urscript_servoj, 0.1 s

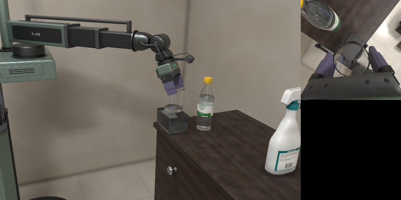R joints 46 124 124 0 -67 0, 553 -514 175, 27 -28 -92, -71 -70 0, 79. Torso joints 824. Base. Camera 28 -1470 504, 38 86 -33, 92 -39 3
servoj([0.7969, 0.124, 0.124, -0.0005, -1.1759, -0.0079])
rq_move(40)
set_torso([0.824])
set_base([0.000, 0.000, 0.0000])

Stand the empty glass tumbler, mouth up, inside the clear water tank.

servoj([0.7811, 0.122, 0.121, -0.0036, -1.1760, -0.0001])
rq_move(67)
set_base([0.000, 0.000, -0.0001])
